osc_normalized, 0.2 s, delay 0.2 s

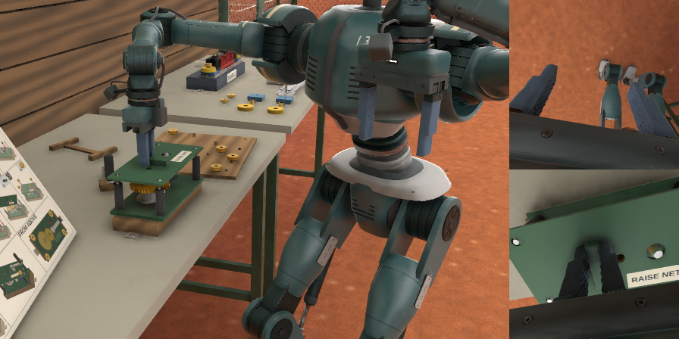R 407 -277 126, -1 0 -100, -86 -51 1, 14. L 416 322 317, 0 0 -100, 0 -100 0, 80. Base. Camera 1092 737 559, -66 -66 -35, -71 70 2

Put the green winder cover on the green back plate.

[-0.001, 0.002, -0.018, -0.006, 0.000, 0.025, 1.00, 0.000, 0.000, 0.000, 0.000, 0.000, 0.000, -0.45, 0.000, 0.000, 0.000]
